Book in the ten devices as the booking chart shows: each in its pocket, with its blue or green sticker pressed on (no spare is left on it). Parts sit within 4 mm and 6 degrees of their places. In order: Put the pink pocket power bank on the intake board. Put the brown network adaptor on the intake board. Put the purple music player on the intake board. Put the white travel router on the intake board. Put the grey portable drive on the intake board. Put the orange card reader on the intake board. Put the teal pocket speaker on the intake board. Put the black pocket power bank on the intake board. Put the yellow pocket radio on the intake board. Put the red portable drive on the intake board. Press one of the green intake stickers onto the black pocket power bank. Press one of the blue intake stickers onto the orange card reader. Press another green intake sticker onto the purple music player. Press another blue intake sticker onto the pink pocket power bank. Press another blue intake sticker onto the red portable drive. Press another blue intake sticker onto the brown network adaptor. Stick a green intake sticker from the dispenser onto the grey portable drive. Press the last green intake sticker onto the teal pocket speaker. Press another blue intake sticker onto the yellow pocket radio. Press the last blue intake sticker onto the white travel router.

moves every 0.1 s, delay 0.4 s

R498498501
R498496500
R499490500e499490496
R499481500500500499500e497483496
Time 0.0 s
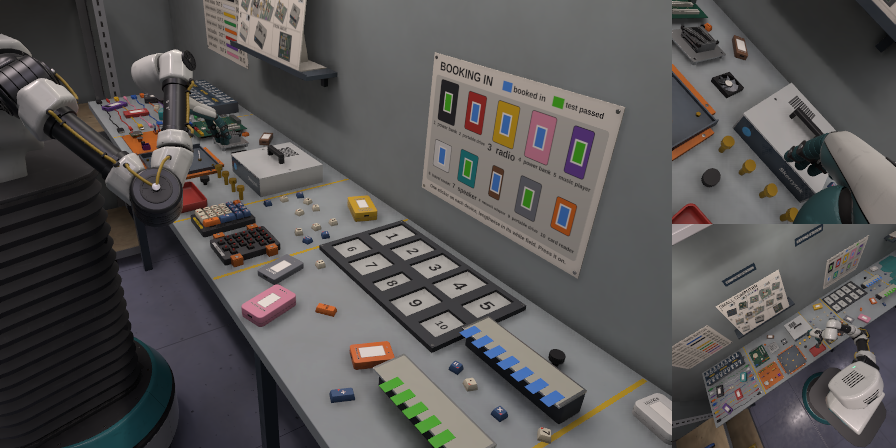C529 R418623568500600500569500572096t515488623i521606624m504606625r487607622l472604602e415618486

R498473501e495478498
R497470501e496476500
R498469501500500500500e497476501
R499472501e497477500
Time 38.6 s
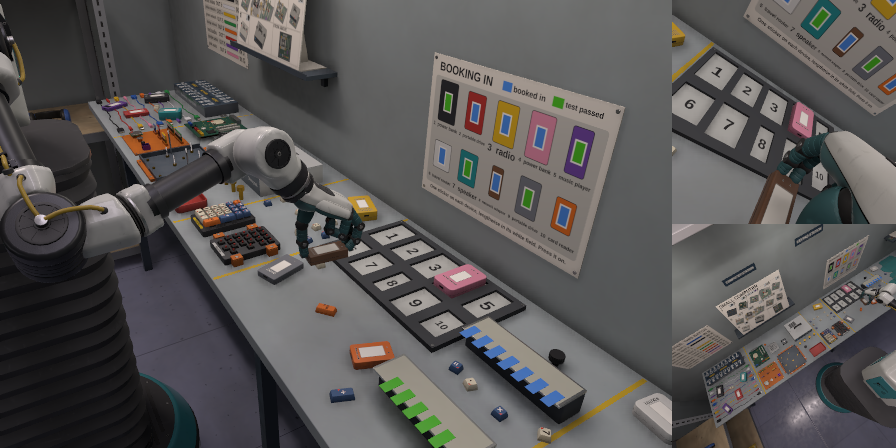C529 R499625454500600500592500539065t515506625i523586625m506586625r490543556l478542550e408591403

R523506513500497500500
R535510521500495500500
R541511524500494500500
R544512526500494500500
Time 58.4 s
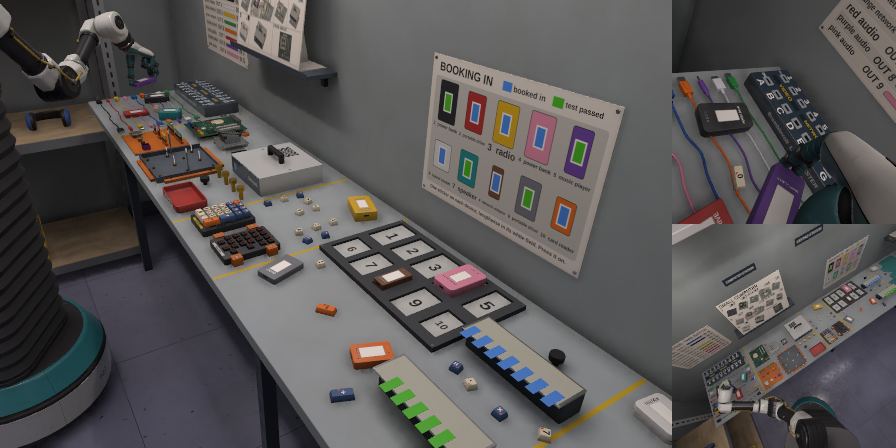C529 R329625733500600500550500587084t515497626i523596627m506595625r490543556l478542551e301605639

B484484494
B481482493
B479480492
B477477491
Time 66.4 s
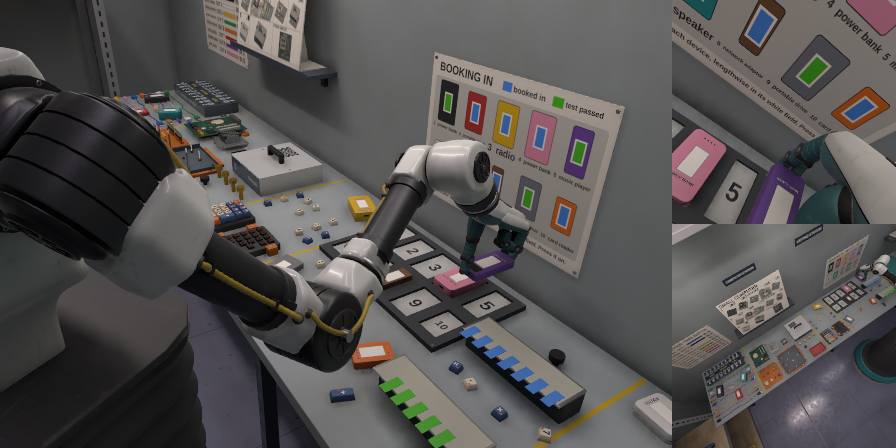C529 R567625445500600500587500550084t515497625i523596627m506595625r490543556l478542551e495605378

R511518517494499493500
R514527523492498491500
R514528522493498490500
R509528515495498493500
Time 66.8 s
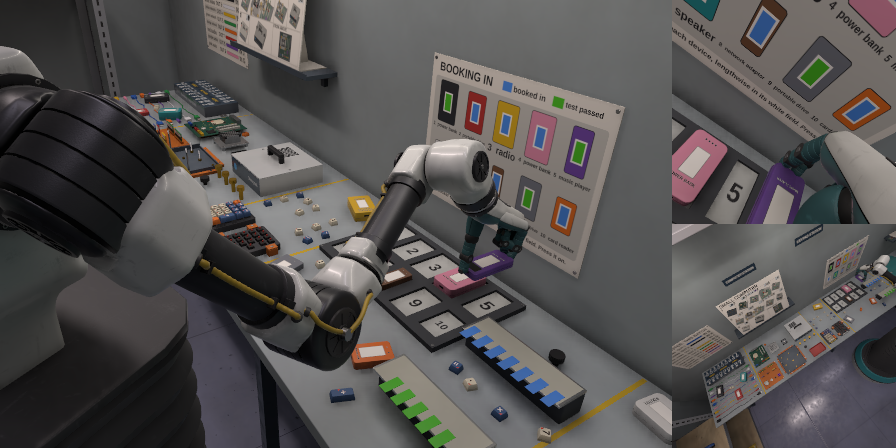C529 R567625445500600500587500550084t515497625i523596627m506595625r490543556l478542551e495605378

R504526507498499496500
R500524502
R499522500
R499516500
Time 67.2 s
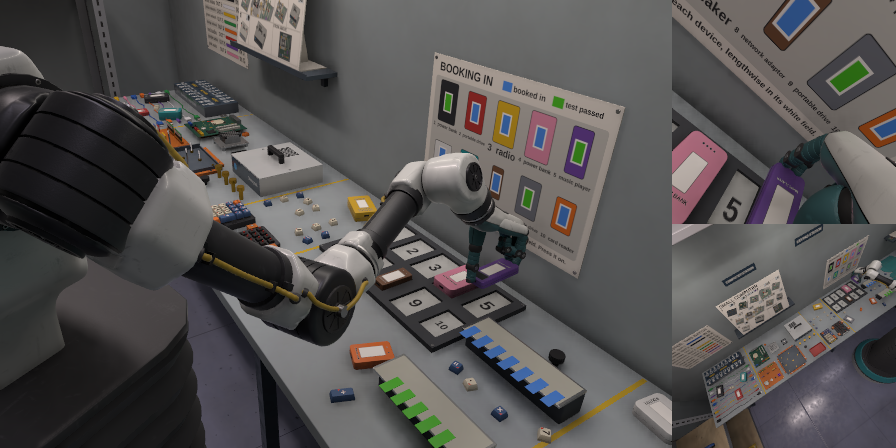C529 R573635452511599491585496552084t515497625i523596627m506595625r490543556l478542551e493601386

R499510500
R498506500
R498505499
R498504499
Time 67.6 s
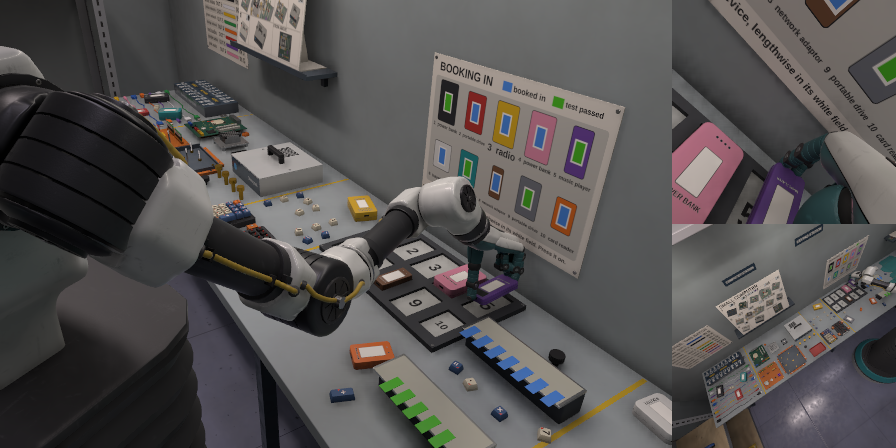C529 R574645454514598489585494553084t515497625i523596627m506595625r490543556l478542551e492600388

R498501500
R497499501
R495498501
R495499501499501502500
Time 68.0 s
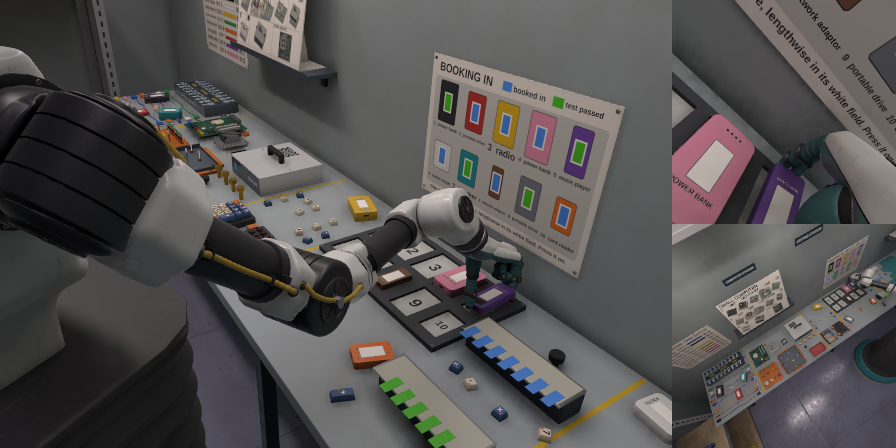C529 R574649454514598489585494553084t515497625i523596627m506595625r490543556l478542551e492600388

R497499501498501503500
R499498500499500505500
R500497499501500505500t502542499
R501497498505500506500
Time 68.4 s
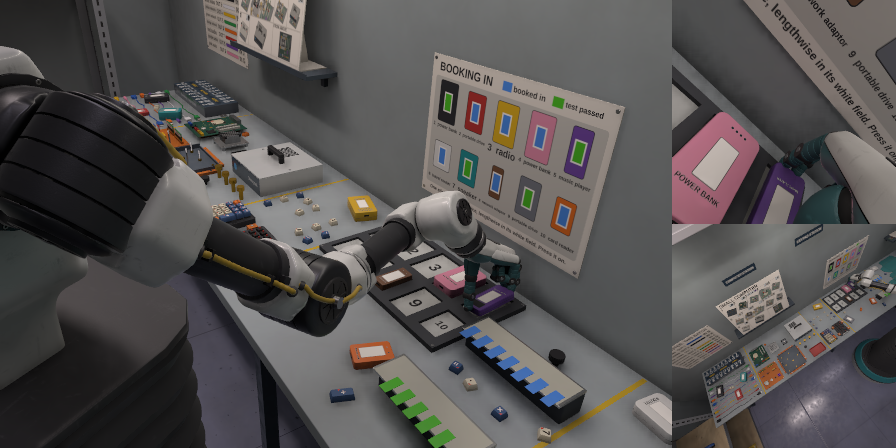C529 R573650455514598489585494553084t515497625i523596627m506595625r490543556l478542551e491600388

R502497497508500506500
R502498496508500505500
R501498497506500504500
R500498498504500502500
